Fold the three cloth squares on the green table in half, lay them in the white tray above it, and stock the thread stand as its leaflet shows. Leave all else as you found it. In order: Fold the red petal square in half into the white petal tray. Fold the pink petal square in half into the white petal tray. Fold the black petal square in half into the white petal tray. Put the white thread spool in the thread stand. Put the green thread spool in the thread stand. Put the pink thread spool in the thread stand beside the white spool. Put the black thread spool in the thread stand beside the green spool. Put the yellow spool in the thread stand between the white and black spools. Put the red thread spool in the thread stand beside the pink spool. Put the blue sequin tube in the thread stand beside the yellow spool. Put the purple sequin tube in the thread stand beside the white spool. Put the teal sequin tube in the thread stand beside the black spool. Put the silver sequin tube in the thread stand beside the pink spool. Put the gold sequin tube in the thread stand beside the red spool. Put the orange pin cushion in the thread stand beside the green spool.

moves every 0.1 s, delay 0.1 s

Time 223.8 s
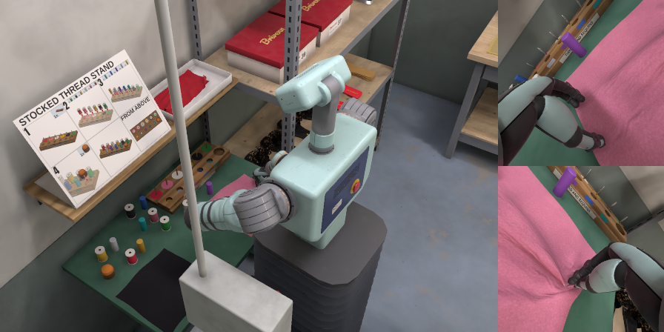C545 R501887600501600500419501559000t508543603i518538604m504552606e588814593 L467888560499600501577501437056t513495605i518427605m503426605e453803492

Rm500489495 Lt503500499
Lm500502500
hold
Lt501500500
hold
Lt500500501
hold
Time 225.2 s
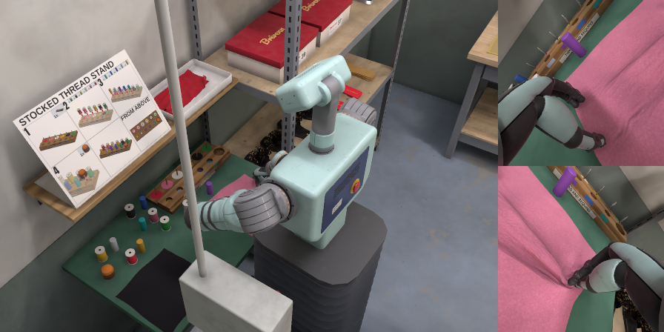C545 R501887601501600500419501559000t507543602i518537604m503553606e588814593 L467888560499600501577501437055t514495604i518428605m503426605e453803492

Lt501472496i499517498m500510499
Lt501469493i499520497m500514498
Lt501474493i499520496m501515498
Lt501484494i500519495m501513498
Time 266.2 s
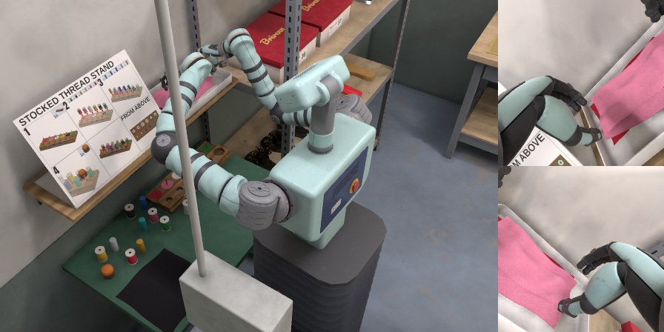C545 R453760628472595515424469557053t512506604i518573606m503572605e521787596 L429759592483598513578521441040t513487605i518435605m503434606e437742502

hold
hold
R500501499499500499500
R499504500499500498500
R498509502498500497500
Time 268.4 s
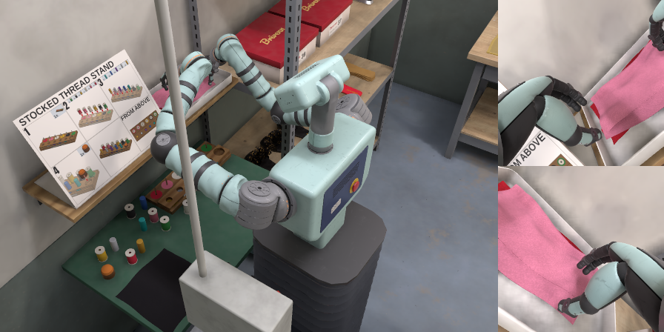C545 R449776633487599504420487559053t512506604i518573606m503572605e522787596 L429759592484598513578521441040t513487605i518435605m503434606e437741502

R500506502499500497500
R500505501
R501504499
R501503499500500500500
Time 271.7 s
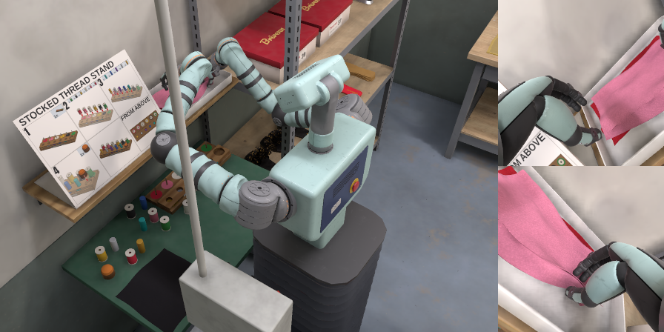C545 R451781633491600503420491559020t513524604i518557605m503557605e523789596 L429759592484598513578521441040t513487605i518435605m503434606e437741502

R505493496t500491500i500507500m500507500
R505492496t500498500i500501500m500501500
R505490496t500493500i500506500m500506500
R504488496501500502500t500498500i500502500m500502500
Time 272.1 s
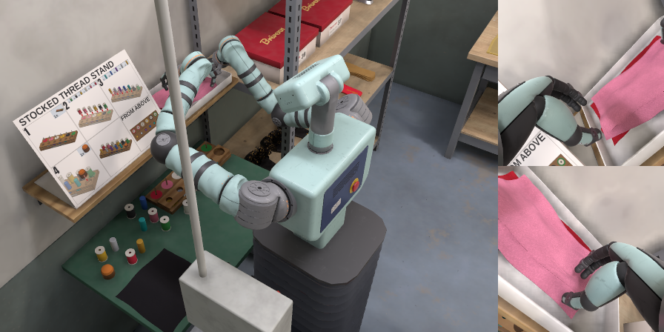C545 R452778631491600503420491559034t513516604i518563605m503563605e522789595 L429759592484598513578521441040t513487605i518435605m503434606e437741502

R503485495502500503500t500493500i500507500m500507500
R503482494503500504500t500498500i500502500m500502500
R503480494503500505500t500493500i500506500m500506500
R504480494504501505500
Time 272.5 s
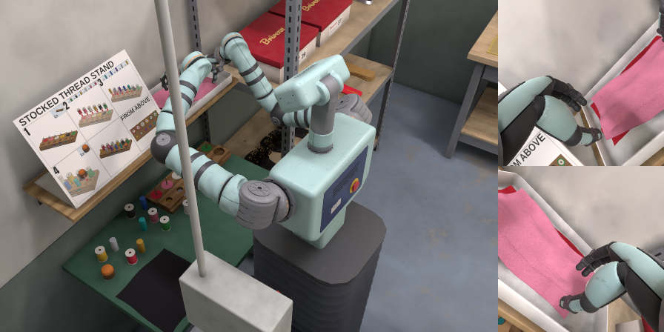C545 R453772630486599506420485558045t513511605i518568605m503568606e521788595 L429759592484598513578521441040t513487605i518435605m503434606e437741502

R504480494505501506500i500504500
R504481494505500507500
R503485495504500506500
R503490496502500504500
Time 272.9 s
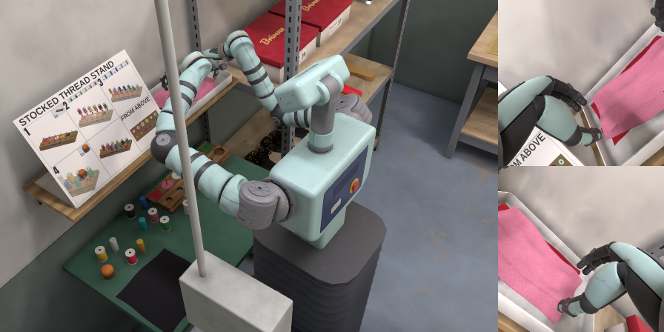C545 R454764628477596513423473557053t513506605i518572605m503572606e521788595 L429759592484598513578521441040t513487605i518435605m503434606e437741502

hold
R501497498
hold
hold
R500500501t500496500i500504500m500504500
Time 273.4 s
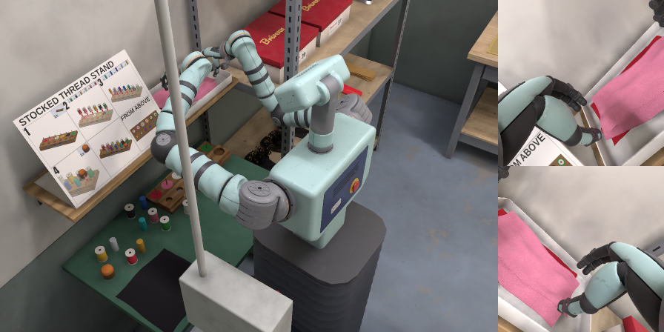C545 R455763628475596514423471557053t513506605i518572605m503572606e521788595 L429759592484598513578521441040t513487605i518435605m503434606e437741502

R499502503500500499500t500492500i500508500m500509500
R499505507
R498507510500500498500
R497508512500500498500
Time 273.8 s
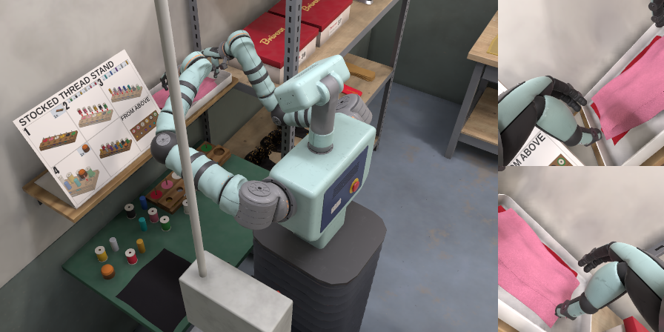C545 R454764630476596514423472557067t512500605i518579606m503579606e522788596 L429759592484598513578521441040t513487605i518435605m503434606e437741502

R497509513500500498500
R497509514500500498500
R497509513500500498500
R497509513499500498500
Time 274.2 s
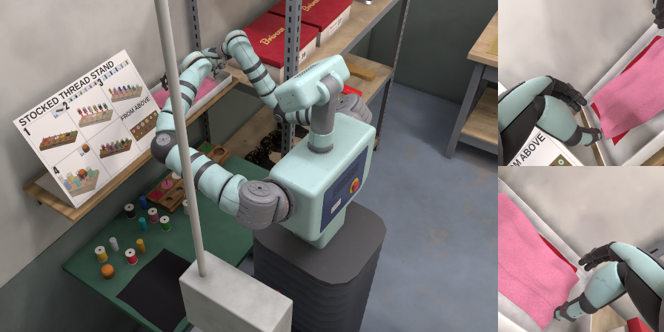C545 R453769636479597514422475557070t512498605i518580605m503581606e524787599 L429759592484598513578521441040t513487605i518435605m503434606e437741502

R497509513499500498500
R497508512500500498500
R497508510
R498508507500500499500
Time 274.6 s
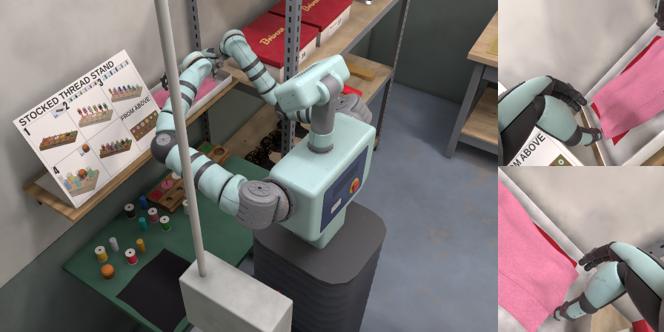C545 R451774642482598512421479557070t512498605i518580605m503581606e526786601 L429759592484598513578521441040t513487605i518435605m503434606e437741502

R500507503
R500506500
R501505499
R501504499
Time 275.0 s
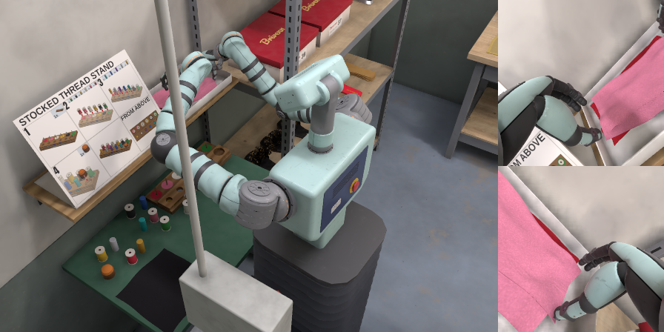C545 R450778645483598512421480558070t512498605i518580605m503581606e527786601 L429759592484598513578521441040t513487605i518435605m503434606e437741502

R501504498
R501503498
R500501499
R500500499
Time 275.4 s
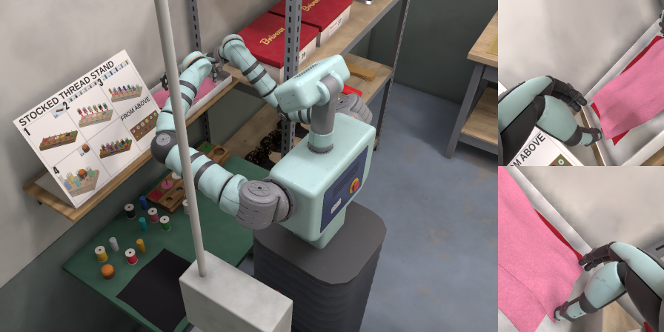C545 R451780645483598512421479557070t512498605i518580605m503581606e527788601 L429759592484598513578521441040t513487605i518435605m503434606e437741502

hold
R501500499
hold
Rt501500500
R501500498
R502500497
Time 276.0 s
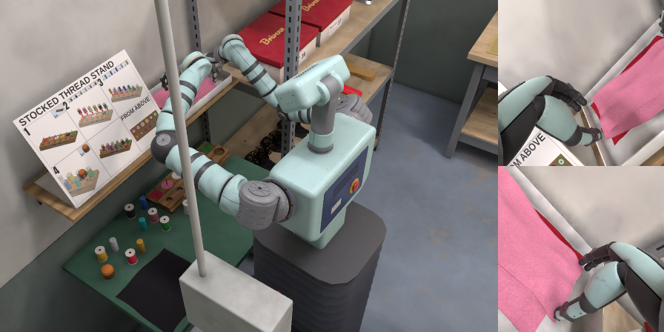C545 R451780645484598512421480558070t512498605i518580605m503581606e527788601 L429759592484598513578521441040t513487605i518435605m503434606e437741502

R503500496
R503500495
R503500494
R503500494
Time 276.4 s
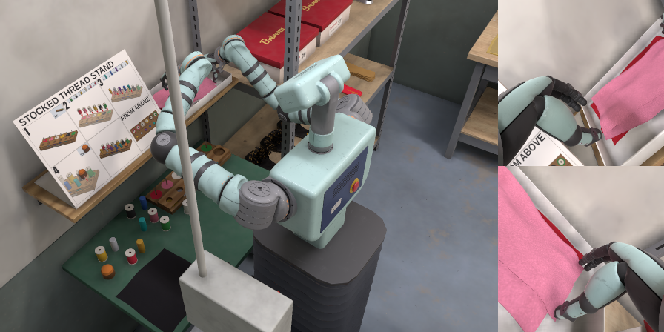C545 R451780644484598512421480557069t512499605i518580605m503581606e528788601 L429759592484598513578521441040t513487605i518435605m503434606e437741502

R504500494
R504500493t501498500
R504500493
R503500494
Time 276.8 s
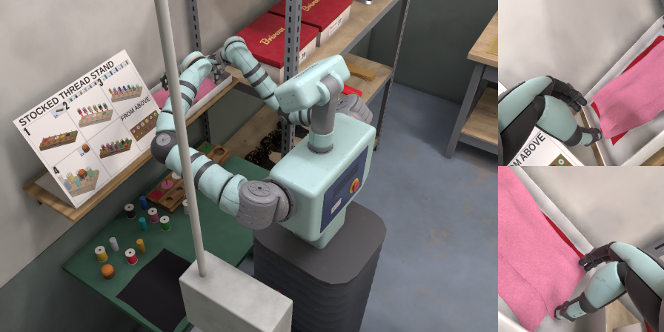C545 R453780641484598512421480557069t512499605i518580605m503581606e528790600 L429759592484598513578521441040t513487605i518435605m503434606e437741502

R502500495
hold
R501500498
Rt501498499
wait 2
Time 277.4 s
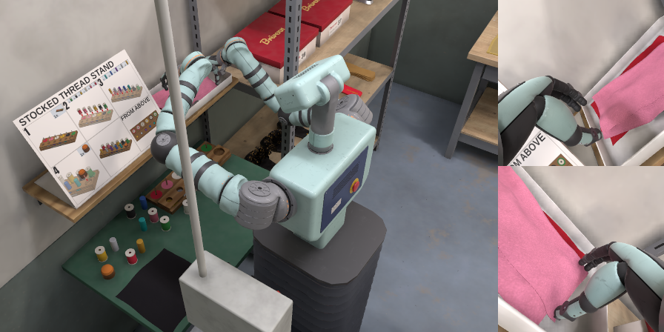C545 R453780640484598512421480558069t512498605i518580605m503581606e528791599 L429759592484598513578521441040t513487605i518435605m503434606e437741502

R501500498500500499500t501498500
R501501498499500498500
R500501499498500497500
R499501499497500496500
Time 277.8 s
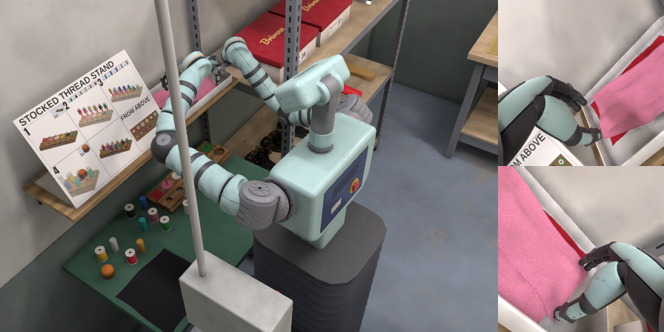C545 R453780640485598511420482558070t513498604i518580605m503581606e528791599 L429759592484598513578521441040t513487605i518435605m503434606e437741502

R499502499497500495500
R499502500497500495500
R499501501497500496500t501500500
R498500501
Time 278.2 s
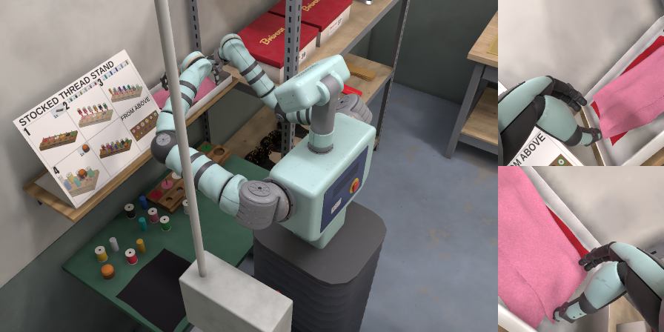C545 R453781640492600506419490558071t513497604i518580605m503581606e525787599 L429759592484598513578521441040t513487605i518435605m503434606e437741502

R497500502500500499500
R496499503
R495499504t500502501
R495499503
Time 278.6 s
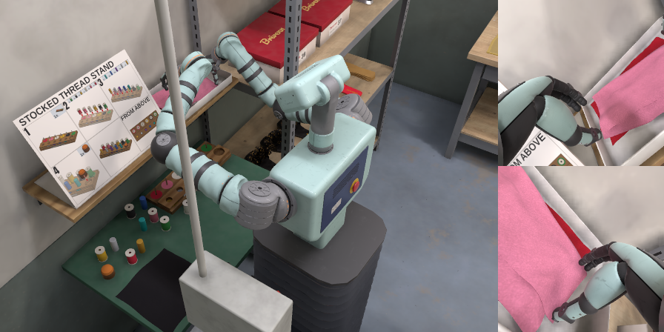C545 R452782642495600504419494558072t514496604i518580605m503581606e524784600 L429759592484598513578521441040t513487605i518435605m503434606e437741502

R496499502t499503501
R497499502
R498499502t500510501i500495501m500497500
R498500501t500517501i500489501m500494500
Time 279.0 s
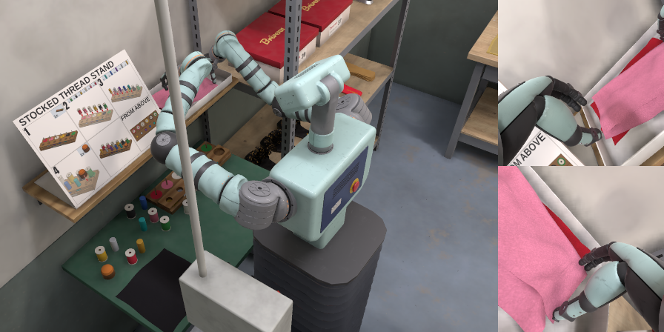C545 R450781644495600504419494559071t513497605i518580605m503581606e523782601 L429759592484598513578521441040t513487605i518435605m503434606e437741502

Rt501522500i500486501m500493500
Rt501516500i500491500
Rt501506499i500497499m500497499
Rt500507498i500491498m500489499
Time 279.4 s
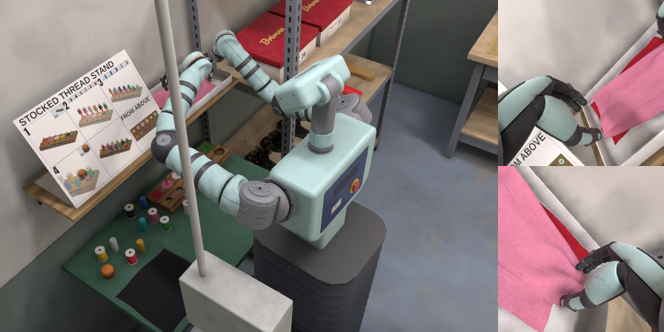C545 R449781644495600504419494559042t513516606i518567606m503574605e523781601 L429759592484598513578521441040t513487605i518435605m503434606e437741502

Rt500504498i500493498m500489499
Ri500494499
Rt500503500i500497500m500495500
Rt500501500
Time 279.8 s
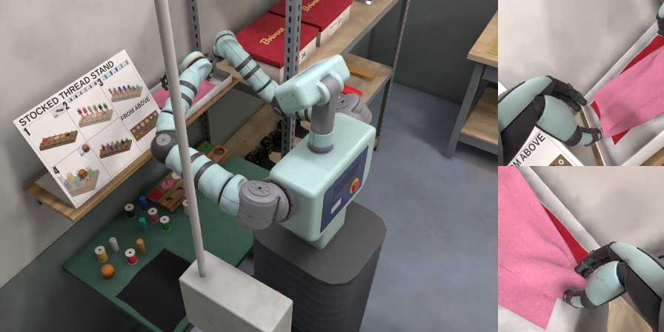C545 R449782644495600504419493559029t513520604i518560605m503563604e523782601 L429759592484598513578521441040t513487605i518435605m503434606e437741502

Rt500500501
Rt500499500m500498500
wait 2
Rt500492502i500506502m500506502
Rt500480502i500516502m500517502
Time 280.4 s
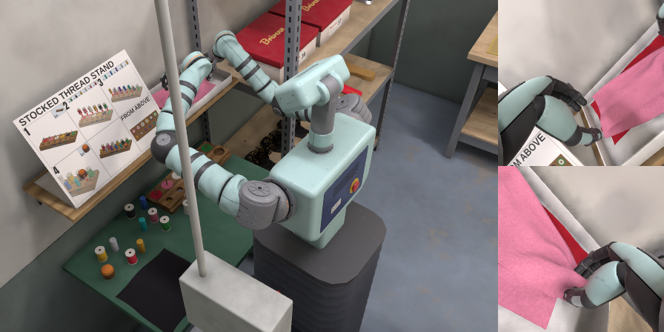C545 R449782644495600504419493558026t513521604i518559605m503560605e523782601 L429759592484598513578521441040t513487605i518435605m503434606e437741502

R500499499t500473500i500525500m500523500
R500500500t500476499m500520499
Rt500481496i500513498
R501500500t501487496i500506498
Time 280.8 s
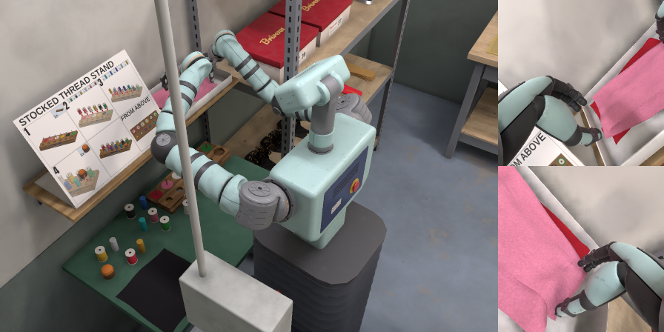C545 R449781644495600504419493558071t512498605i518581606m503582606e523781601 L429759592484598513578521441040t513487605i518435605m503434606e437741502

R501500500i500504499 L501499499
R501499500i500501500
Rt500502501i500501500
R501498499t499516505i500492502m500495500
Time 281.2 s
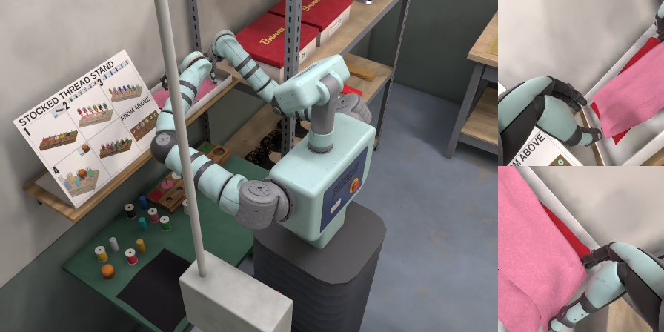C545 R449782645495600504419493558080t513486602i518587605m503587605e523781601 L429759592484598513578521441040t513487605i518435605m503434606e437741502

R500498499t500521505i500489502m500493500
R500499500t500519504i500490502
Rt500517502i500494500m500495500
Rt500507501i500501499m500498500
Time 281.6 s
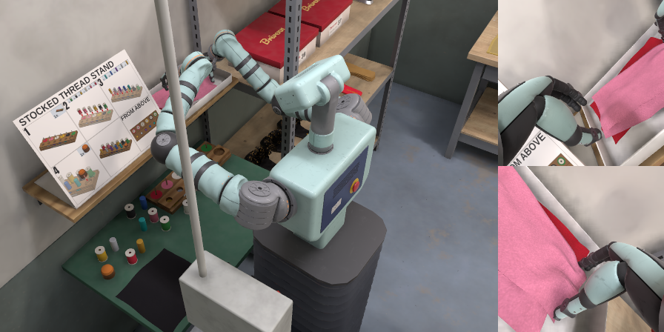C545 R449781645495600504419493558064t513500606i518574608m503581605e523781601 L429759592483598513578521441040t513487605i518435605m503434606e437741502

Rt500501500i500505498m501500500
R500501500t501496499i500508498m500502500
R500501500t501495499i500508498
Rt500494499i500508498m500502500
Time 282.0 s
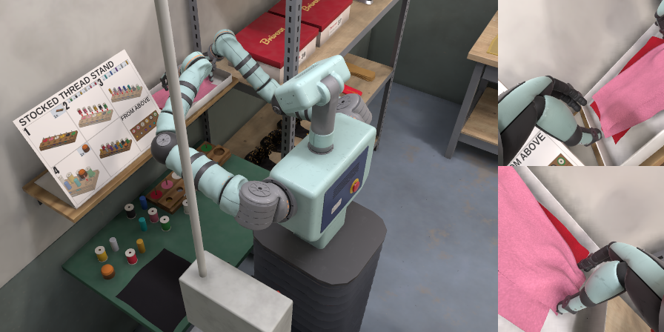C545 R448781645495600504419494558059t512505606i517573608m504579605e522780601 L429759592484598513578521441040t513487605i518435605m503434606e437742502

hold
hold
Rt501497500i500505498
R501499499t501497499m500501500
R501497499t501497499
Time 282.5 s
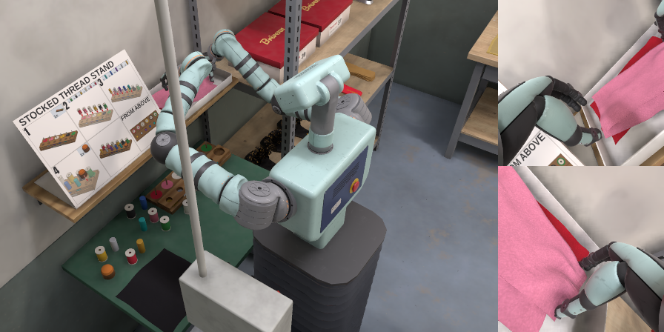C545 R448781645495600504419494558067t512500606i517577607m504581605e522780601 L429759592484598513578521441040t513487605i518435605m503434606e437741502

R501495499501500502500
R501493498t500498500i501505498
R501491497t500495499i501508498m500504500
R501489496501500502500i501508498m500505500
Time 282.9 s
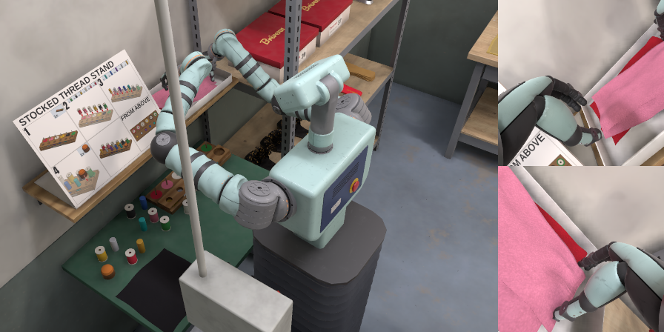C545 R448780646494600505419492558071t513497605i517578607m504582606e523780601 L429759592484598513578521441040t513487605i518435605m503434606e437741502

R502486496502500503500i500507498
R503485494502500503500
R503484492502500503500t500504500i500501499m500498499
R505483487502500504500t500510501i500495500m500492500
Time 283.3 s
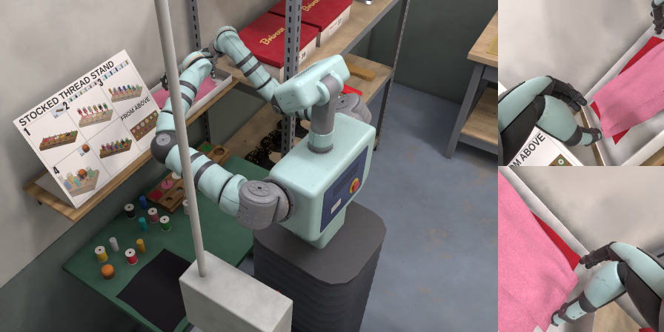C545 R449775644490599507420488558080t513493604i518584606m504587606e522780601 L429759592484598513578521441040t513487605i518435605m503434606e437741502

R508483481502500505500t500513500i500492499m500488500
R510483477503500505500t500505500m500489500
R512483474503500506500t500504500i500497498m500495500e501511494
R512485474502500506500t500504500i500505499
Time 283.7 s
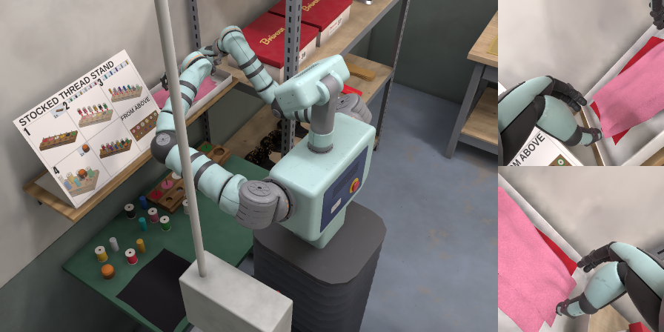C545 R451768638483598511421480558059t513504604i517575606m504576605e522784599 L429759592484598513578521441040t513487605i518435605m503434606e437741502

R510486477502500505500t500512500i500500501m500497500
R508489483501500504500t500502500i500498500m500499500
R505493488500500502500t500508500i500490500m500496500
R503496494t500495500i500497499m499500500
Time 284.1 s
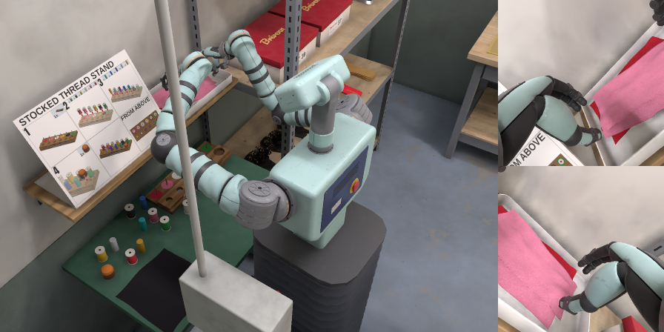C545 R455763628475596514423471557051t513511605i517576606m504573605e522788596 L429759592484598513578521441040t513487605i518435605m503434606e437741502

R501498497500500500500t500496500m500501500
Rm500501500
hold
R502498498 L502498498t500502500i500497500m500498500
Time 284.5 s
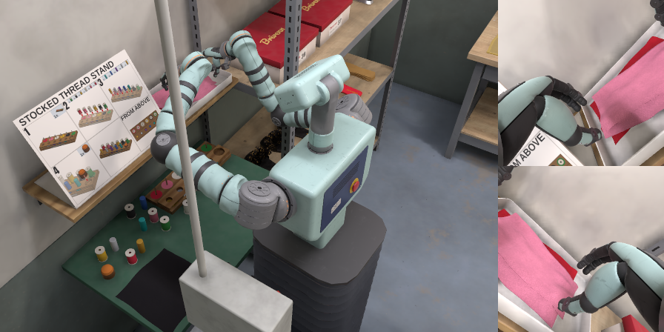C545 R455762627475596514423471557053t513507605i517572605m503573605e522789595 L429759592484598513578521441040t513487605i518435605m503434606e437741502

R506499495501500501500 L506498493t500507500i500492500m500493500
R512502490502500502500 L512498488
R522506484502500503500e513520497 L522499479
R529509478503500504500e523525500 L530499472499500499500
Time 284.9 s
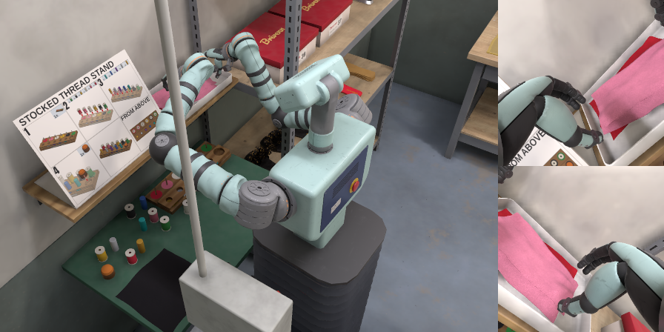C545 R458763625473595516424469557053t513507605i517573605m503573605e523791594 L431759590483598513578521441050t513492605i518429605m503429606e436741501

R531513475503500504500e525528497 L532498470
R529518474502500503500 L530498472
R519527477500499500500e524525493 L522499478
R508534479498498496500e526520498 L513500484
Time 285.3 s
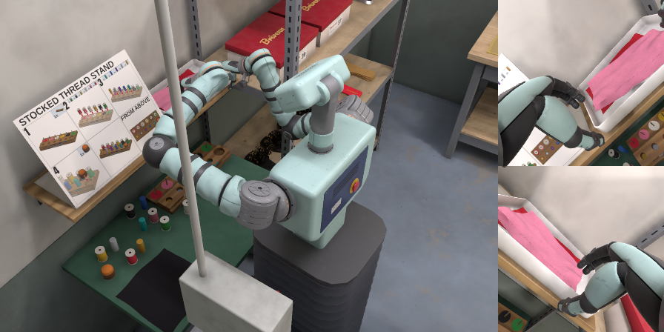C545 R470769615467592520426462555053t513506605i517573605m503572605e533804591 L444759578484598513578521441054t513494605i518427605m503427606e432738495

R501540480496498494500e523518494 L507501490
R497542479495498494500 L504500492499500499500
R494541476495497494500 L504499493
R491537473496496495500 L504499494
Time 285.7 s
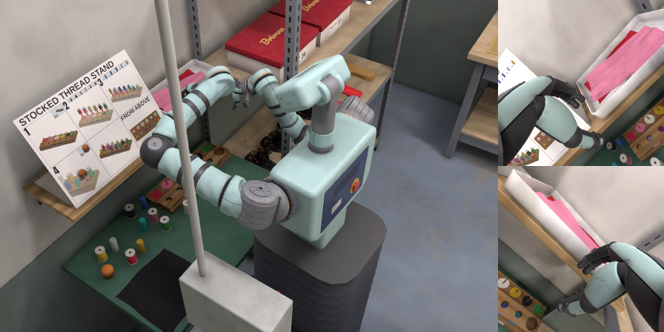C545 R471787606473595515422469555053t513506605i517573605m503572605e543812588 L448760573484598512578520441054t513494605i518427605m503427606e431736493

R487532469497495497500 L503500495
R484529466498495498500e505507492 L502500496
R482528465498495498500e504502500 L501500497
R481528465498494499500e502500503
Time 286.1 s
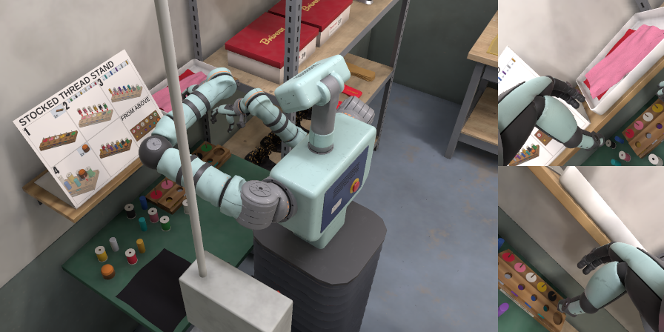C545 R465802593478597509417476551053t513506605i517573605m503572605e546817582 L449760571485598512578519441054t513494605i518427605m503427606e431736492

R481527465497494499500e499501497 L501499498
R482527465497494499500e496501494 L502500497
R482525463498494499500e494496502 L502500497
R482523462498494500500e490494503 L502501497
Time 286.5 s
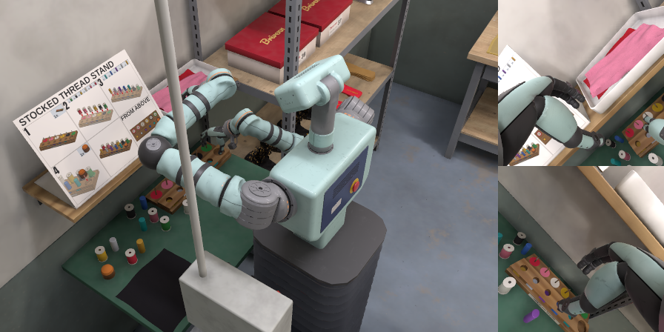C545 R456815578480598504413480544053t513506605i517573605m503572605e546818581 L449761570485598512578519441054t513494605i518427605m503427606e431735491

R482520461498495500500e486492503 L502501498
R482518459498495500500e482489505 L502502498
R482517458498495501500e480489501 L502503498499500499500
R482516458498495501500e481494491 L501503499
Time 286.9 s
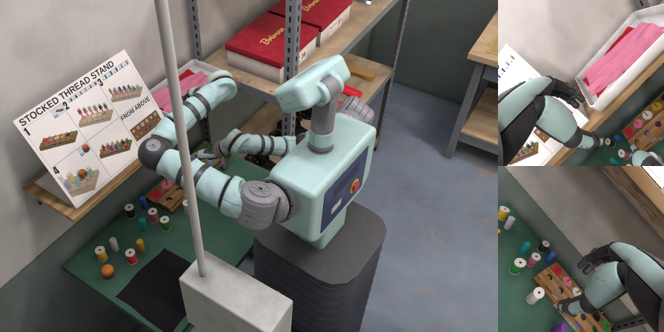C545 R448826561480598501409481538053t513506605i517573605m503572605e540814582 L449762570485598512578519441054t513494605i518427605m503427606e431736491

R483515458498494501500e482497483 L502503499
R483515457498494501500e482497480 L502503498
R483514459498495501500e482496479 L502503498
R485513463498496501500e483496480 L502503499
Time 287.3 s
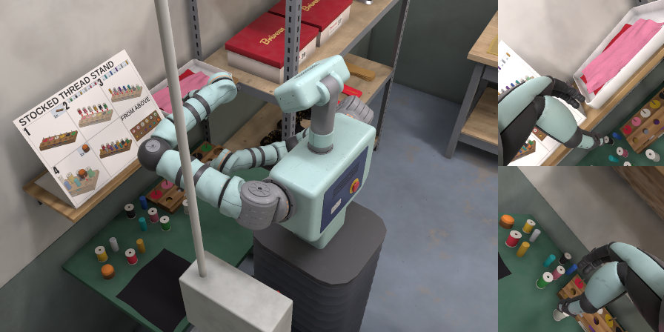C545 R439834542479598497407481531053t513506605i517573605m503572605e532813576 L450764569486598511578518440054t513494605i518427605m503427606e431737491

R489509472498496501500
R493505482 L502500500500500499500
R497501492
L502499500
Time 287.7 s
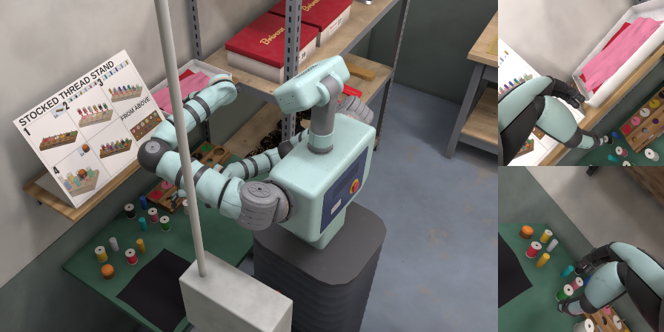C545 R433839530479598494405481526053t513506605i517573605m503572605e526811569 L450765569486598511578518441054t513494605i518427605m503427606e430738491

hold
hold
hold
hold
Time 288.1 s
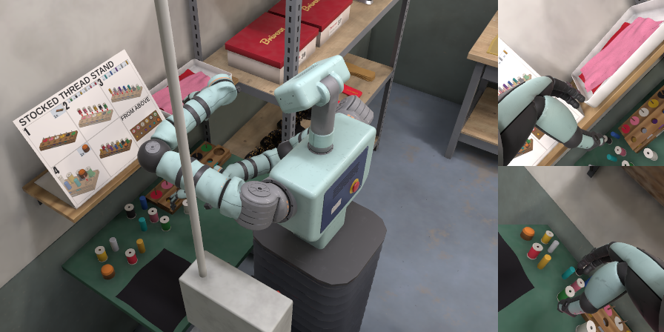C545 R433839529479597493405481526053t513506605i517573605m503572605e526811568 L450765569486598511578517441054t513494605i518427605m503427606e430738491

hold
R502499501 L502499501
hold
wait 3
R501500500 L501501499e501497500
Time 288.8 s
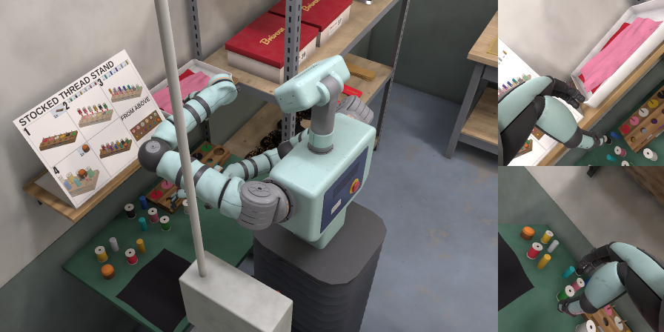C545 R433839530479597493405481526053t513506605i517573605m503572605e526811568 L450765570486598511578517441054t513494605i518427605m503427606e430738491

R501507500e499507501 L501507499e501490497
R501515500e498516501 L501515500e502491496
R501521500e498523501 L501521500e503498498
R501525500e499526500 L501525500e502503499
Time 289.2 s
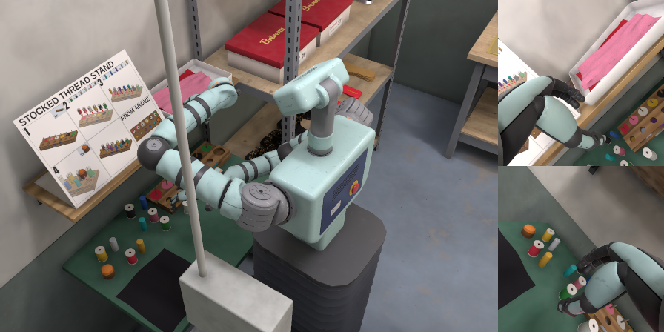C545 R433843530479597493405481526053t513506605i517573605m503572605e526815569 L450770570486598511578518441054t513494605i518427605m503427606e431735490

R501523500e499524500 L501522500e502505500
R501520499e498522501 L501519500e502507500
R501517499500500500500e498522501 L502517500499500500500e502508501
R501517500e498523501 L502516499e502507501
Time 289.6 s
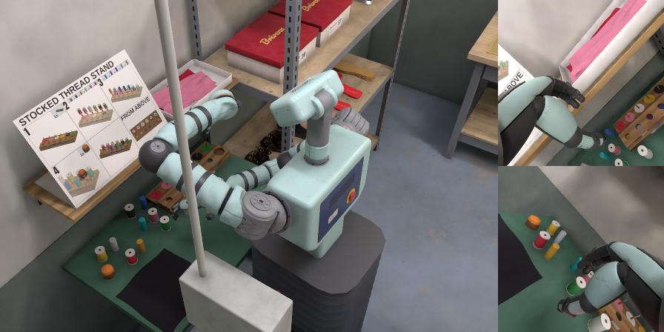C545 R433854530479597493405481526053t513506605i517573605m503572605e526826569 L450781570486598511579517441054t513494605i518427605m503427606e431737489

R501516500e498523501 L502515499e502505500
R501510500e497522501 L502510499e503503499
Le504496498
hold
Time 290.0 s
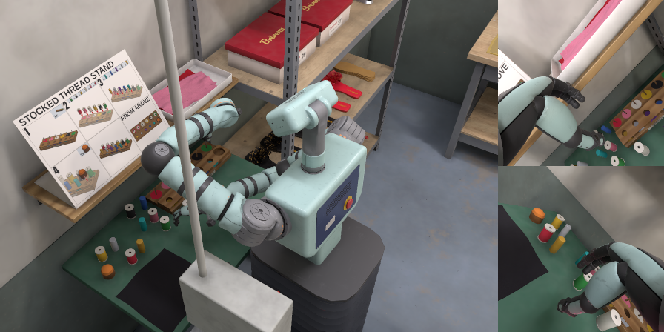C545 R433861530479598493405482526053t513506605i517573605m503572605e525836569 L450788570486599510579517440054t513494605i518427605m503427606e433739489

hold
hold
hold
R500503497500499500500 L501500500
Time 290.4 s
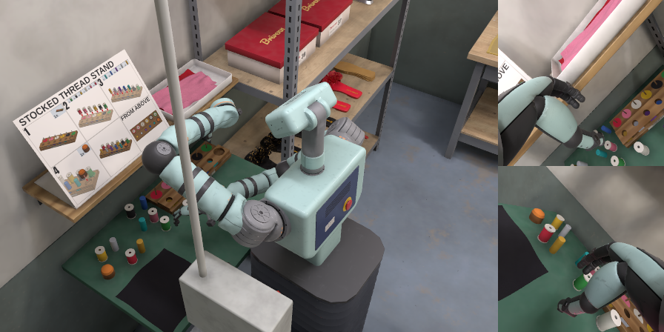C545 R433861529479598493405481526053t513506605i517573605m503572605e525836569 L450788569486599510578517440054t513494605i518427605m503427606e434738489

R499506493
R497510487500499501500e493496498
R496515481500498501500e487491500
R495517478499497500500e484487499 L501499499501500500500
